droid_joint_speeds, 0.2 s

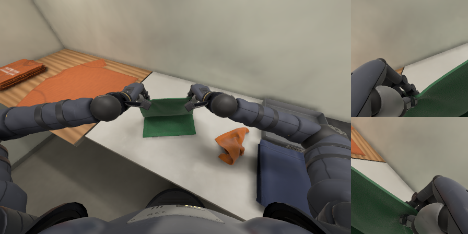R joints 61 44 -69 128 20 -69 72, 536 -69 178, 37 23 -90, 89 19 42, 0, tips 17 41 125, 22 53 127, 2 48 125, -12 47 122, -28 49 110. L joints 78 56 -84 136 23 -71 86, 513 131 202, 40 -18 -90, -91 6 -41, 0, tips 15 -44 124, 23 -54 127, 4 -43 123, -13 -47 122, -28 -49 109. Torso joints 661. Base. Head 0 52. Camera 125 0 566, 62 0 -78, 0 -100 0

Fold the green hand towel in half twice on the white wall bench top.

[0.36, -0.14, 0.13, -0.37, 0.60, -0.04, -0.24, 1.00, 0.000, 0.000, 0.000, 0.000, 0.000, 0.000, 0.000, 0.000, 0.000, 0.000, 0.000, 0.000, 0.000, 0.000, 0.000, 0.37, -0.08, 0.05, -0.38, 0.65, 0.20, -0.30, 1.00, 0.000, 0.000, 0.000, 0.000, 0.000, 0.000, 0.000, 0.000, 0.000, 0.000, 0.000, 0.000, 0.000, 0.000, 0.000, -0.006, 0.000, 0.000, 0.00, 0.00, 0.00]
